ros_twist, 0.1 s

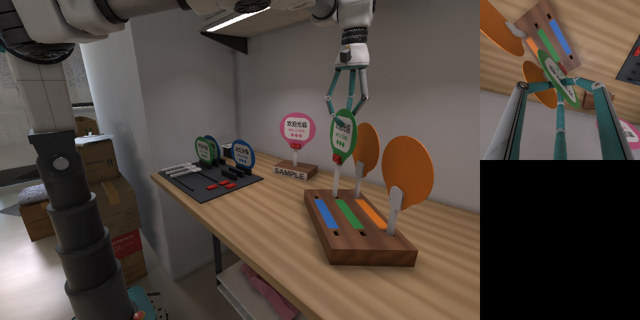R 646 -498 1102, 1 0 -100, 28 96 1, 0, tips 0 -3 198, 7 4 198, -3 4 199. Base. Camera 5 -786 1209, 61 73 -31, 76 -65 -4

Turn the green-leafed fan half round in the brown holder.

twist: {linear: {x: -0.022, y: 0.020, z: 0.004}, angular: {x: 0.01, y: -0.03, z: -1.33}}
gripper: {position: 0.022}
thumb: {thumb_x: 0.000, thumb_y: 0.000, thumb_z: 0.000}
index: {index_x: 0.000, index_y: 0.000, index_z: 0.000}
middle: {middle_x: 0.000, middle_y: 0.000, middle_z: 0.000}
cmd_vel: {linear: {x: 0.000, y: 0.000}, angular: {z: 0.00}}
